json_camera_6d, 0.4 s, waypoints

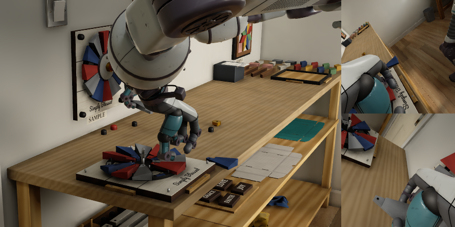R -100 -23 1743, -6 92 38, -77 20 -60, 19, tips 24 31 134, 25 84 136, 9 56 78. L 18 100 1287, -2 96 27, -57 21 -79, 26, tips 25 -26 134, 25 -90 135, 9 -54 93. Base. Camera 531, 2 -96 -27
{"right": {"position": [-0.100, -0.023, 1.743], "rotation": [0.631, 0.330, -0.702, -0.774, 0.196, -0.603], "gripper": 0.019, "thumb": [0.024, 0.031, 0.134], "index": [0.025, 0.084, 0.136], "middle": [0.009, 0.056, 0.078]}, "left": {"position": [0.018, 0.100, 1.287], "rotation": [0.818, 0.171, -0.549, -0.574, 0.207, -0.792], "gripper": 0.026, "thumb": [0.025, -0.026, 0.134], "index": [0.025, -0.090, 0.135], "middle": [0.009, -0.054, 0.093]}, "base": [0.000, 0.000, 0.000]}

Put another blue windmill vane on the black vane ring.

{"right": {"position": [-0.133, 0.025, 1.583], "rotation": [0.921, 0.284, -0.268, -0.350, 0.295, -0.889], "gripper": 0.004, "thumb": [0.025, 0.049, 0.127], "index": [0.028, 0.067, 0.128], "middle": [0.009, 0.056, 0.078]}, "left": {"position": [0.017, 0.101, 1.287], "rotation": [0.818, 0.171, -0.549, -0.574, 0.207, -0.792], "gripper": 0.026, "thumb": [0.025, -0.026, 0.134], "index": [0.025, -0.090, 0.135], "middle": [0.009, -0.054, 0.093]}, "base": [0.000, 0.000, 0.000]}
